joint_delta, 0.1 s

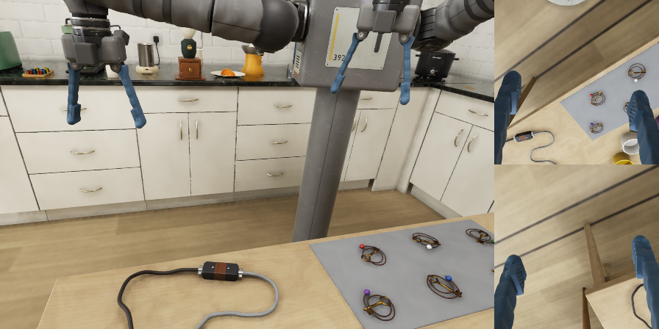R joints 87 2 81 87 -44 -123 -47, 441 -615 1003, 0 0 -100, 0 100 0, 124. L joints 115 8 -98 100 -96 99 -150, 410 -68 1085, 0 0 -100, 48 88 0, 124. Camera 1014 -329 1200, -90 2 -44, 0 100 6

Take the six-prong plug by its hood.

R496490503499507498482460 L482510497493495486531460
